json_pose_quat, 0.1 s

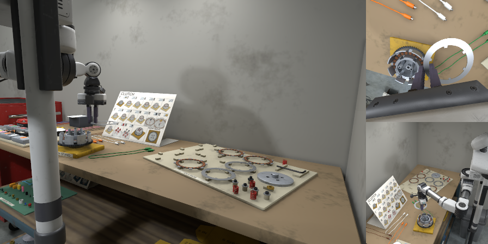R 584 207 140, 0 0 -100, 49 -87 0, 13. Base. Camera -174 -592 299, 90 42 -14, 43 -90 4
{"arm": {"position": [0.584, 0.207, 0.140], "rotation": [0.002, 0.968, 0.251, 0.000], "gripper": 0.013}, "base": [0.000, 0.000, 0.000]}

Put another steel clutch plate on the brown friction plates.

{"arm": {"position": [0.551, 0.252, 0.140], "rotation": [0.001, 0.963, 0.268, -0.004], "gripper": 0.007}}
